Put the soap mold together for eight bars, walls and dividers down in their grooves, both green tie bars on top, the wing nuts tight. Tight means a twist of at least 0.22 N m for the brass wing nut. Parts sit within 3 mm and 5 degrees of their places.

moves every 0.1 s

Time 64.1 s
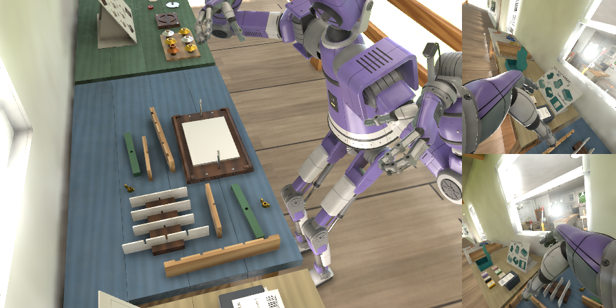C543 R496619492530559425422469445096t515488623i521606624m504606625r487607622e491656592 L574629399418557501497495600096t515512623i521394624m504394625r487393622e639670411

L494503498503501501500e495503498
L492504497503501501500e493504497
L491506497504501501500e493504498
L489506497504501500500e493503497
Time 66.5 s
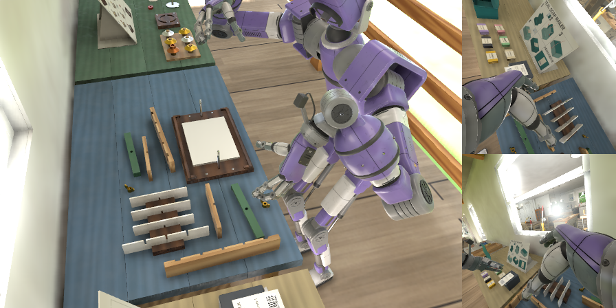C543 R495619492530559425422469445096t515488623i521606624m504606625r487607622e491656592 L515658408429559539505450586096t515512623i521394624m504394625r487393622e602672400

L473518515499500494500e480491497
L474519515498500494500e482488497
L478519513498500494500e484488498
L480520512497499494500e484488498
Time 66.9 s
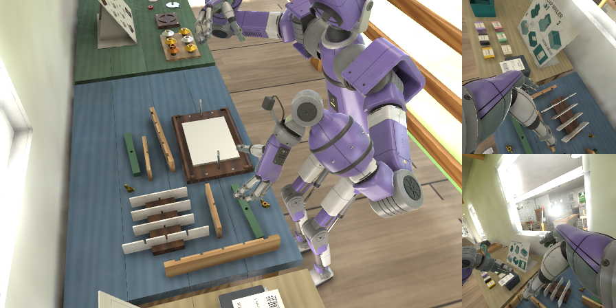C543 R496619492529559425422469445096t515488623i521606624m504606625r487607622e491656592 L505667414435567537501452588096t515512623i521394624m504394625r487393622e594668398

L482519509496499494500e485487498
L484519507495498494500e486486498
L486519506494498494500e487486499
L489519503494498494500e488486499
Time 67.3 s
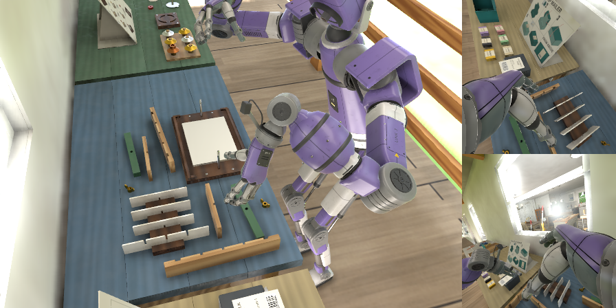C543 R496619492530559425422469445096t515488623i521606624m504606625r487607622e491656592 L498675417441575530494459591096t515512623i521394624m504394625r487393622e587662398

L491519501493497494500e489485499
L493519498493497495500e491485499
L494516496492497496500e493485499
L496516493492496496500e492486500
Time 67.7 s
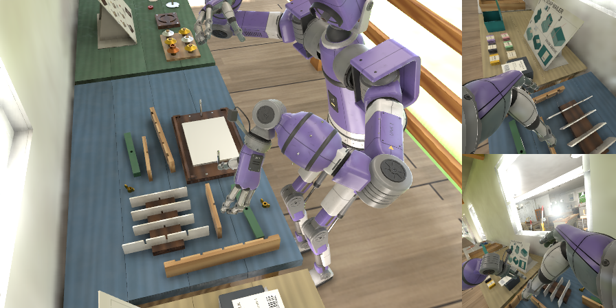C543 R496619492530559425422469445096t515488623i521606624m504606625r487607622e491656592 L496683415445582519487470595096t515512623i521394624m504394625r487393622e583656397

L498514492492496496500e493486500
L499513490493497496500e495487500
L500512489493497497500e496487500
L502511488493496497500e495488501
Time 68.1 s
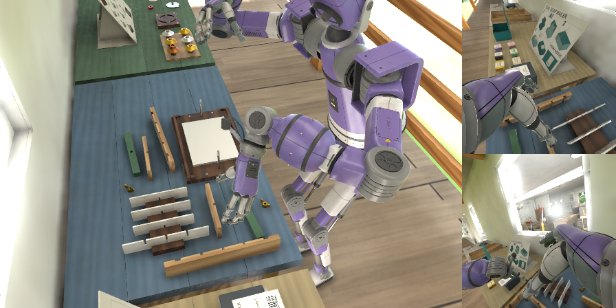C543 R495619492530559425422469445096t515488623i521606624m504606625r487607622e491656592 L495688411449585509482479596096t515512623i521394624m504394625r487393622e581651397

L503510487493496497500e497489500
L503507487493497498500e497489501
L503507487493497498500e499490500
L503505487494497498500e499490500
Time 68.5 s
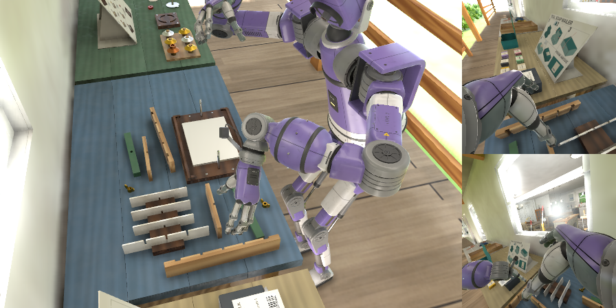C543 R496619492530559425422469445096t515488623i521606624m504606625r487607622e491655592 L497691405452588497476490597096t515512623i521394624m504394625r487393622e580646397

L503505489495497498500e499492500
L503503490496497499500e499493500
L503503491496498499500e500494500
L503503492497499499500e501496500
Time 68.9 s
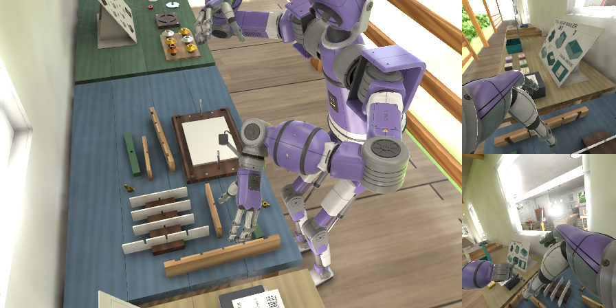C543 R496619492530559425422469445096t515488623i521606624m504606625r487607622e491656592 L498693400454588489473498596096t515512623i521394624m504394625r487393622e580643397

L502501494497499499500e500496500
L502502496e500498500
L501501498499499499500e499499500
hold
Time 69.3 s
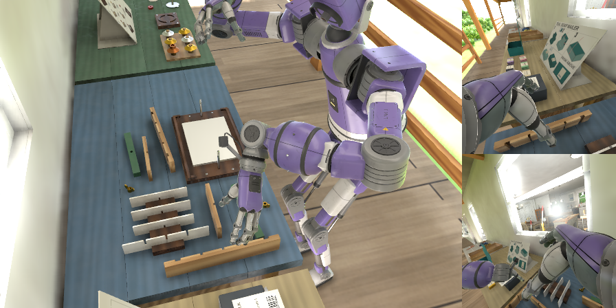C543 R496619492530559425422469445096t515488623i521606624m504606625r487607622e491656592 L499694398455588487471500596096t515512623i521394624m504394625r487393622e580642397

hold
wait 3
Lr500502500
Li501500500m501500500r500520501
Li502500500r501552487
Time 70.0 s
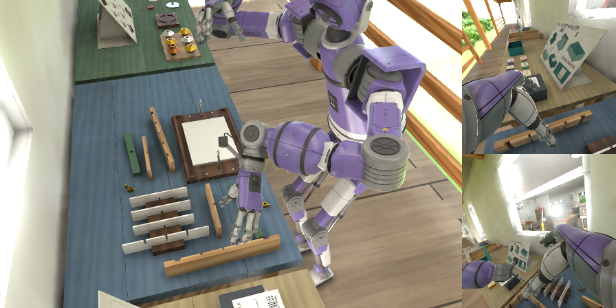C543 R496619492530559425422469445096t515488623i521606624m504606625r487607622e491656591 L499694398455588487471500596096t515512623i522395624m504394625r487406623e580642397

Li502500500m502500500r502562458
Lr502542447
Lr502515460
Lr501502486
